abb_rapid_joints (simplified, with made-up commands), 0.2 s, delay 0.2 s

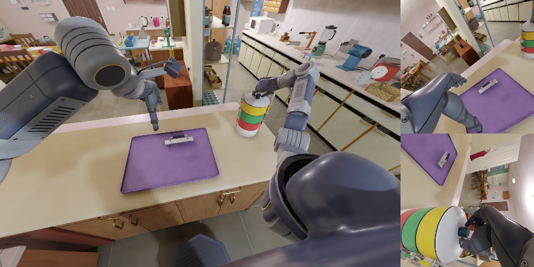R joints 57 71 -8 43 54 -89 -108, 557 -623 281, 49 -32 -81, 58 81 3, 17, tips 16 25 124, 15 70 125, 6 45 62, -10 43 56, -22 42 51. L joints 9 101 -62 93 67 -97 61, 465 -63 417, 3 -7 -100, -95 32 -5, 96, tips 15 12 123, 21 -106 124, 4 -106 125, -13 -107 122, -28 -104 102. Torso joints 816. Base. Camera 106 -38 681, 61 -30 -73, -44 -90 0
T_ROB_R: MoveAbsJ [57.4,70.6,-7.7,42.5,54.5,-89.1,-108.4], v10, fine, tool0;
T_ROB_R: g_MoveTo 17.1;
T_ROB_R: Set_thumb [15.6,25.1,124.2];
T_ROB_R: Set_index [15.5,69.6,125.5];
T_ROB_R: Set_middle [6.5,44.8,62.5];
T_ROB_R: Set_ring [-10.0,42.9,55.8];
T_ROB_R: Set_little [-22.0,41.8,50.6];
T_ROB_L: MoveAbsJ [9.1,100.6,-62.1,93.0,66.6,-96.8,60.9], v10, fine, tool0;
T_ROB_L: g_MoveTo 96.0;
T_ROB_L: Set_thumb [15.0,12.0,123.1];
T_ROB_L: Set_index [21.1,-105.6,124.2];
T_ROB_L: Set_middle [4.0,-106.2,125.3];
T_ROB_L: Set_ring [-12.6,-106.9,121.5];
T_ROB_L: Set_little [-28.1,-104.4,102.2];
Set_torso [816.3];
Set_base [0.0,0.0,0.0];

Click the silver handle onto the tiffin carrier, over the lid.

T_ROB_R: MoveAbsJ [57.4,71.5,-7.6,42.3,54.5,-89.6,-108.0], v40, fine, tool0;
T_ROB_R: g_MoveTo 23.5;
T_ROB_R: Set_thumb [14.7,20.3,124.2];
T_ROB_R: Set_index [15.7,73.4,125.4];
T_ROB_R: Set_middle [6.5,44.0,72.7];
T_ROB_R: Set_ring [-10.0,40.4,63.5];
T_ROB_R: Set_little [-21.1,39.3,56.7];
Set_base [0.1,-0.1,0.0];
